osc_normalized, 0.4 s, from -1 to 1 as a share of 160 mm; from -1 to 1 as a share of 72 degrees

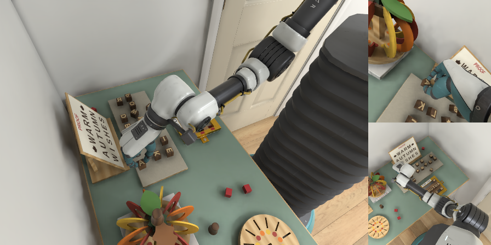R 544 -347 54, 0 0 -100, 96 -28 0, 6, tips 15 31 124, 16 61 125, 6 44 71, -10 40 63, -21 39 57. Base. Camera 707 -90 597, -50 -38 -78, -68 73 8

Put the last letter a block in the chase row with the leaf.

[-0.230, -0.062, 0.101, 0.000, 0.000, 0.205, 1.00, 0.001, 0.007, -0.003, -0.002, -0.006, -0.002, 0.001, 0.001, -0.024, 0.000, -0.001, -0.016, -0.001, 0.000, -0.017, 0.000, 0.000, 0.000]
